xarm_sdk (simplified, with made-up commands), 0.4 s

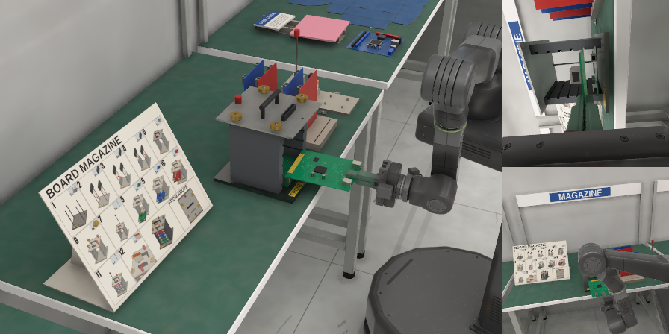R 192 401 857, 95 31 0, 0 0 -100, 1. Base. Camera -606 1736 1906, 54 -63 -55, -76 -65 0
arm.set_servo_cartesian([191.8, 400.6, 857.5, -89.8, 0.2, -71.7])
arm.set_gripper_position(11)
base.move(0.0, 0.0, 0.0)

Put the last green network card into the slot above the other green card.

arm.set_servo_cartesian([205.8, 403.2, 857.7, -89.7, 0.1, -73.0])
arm.set_gripper_position(3)
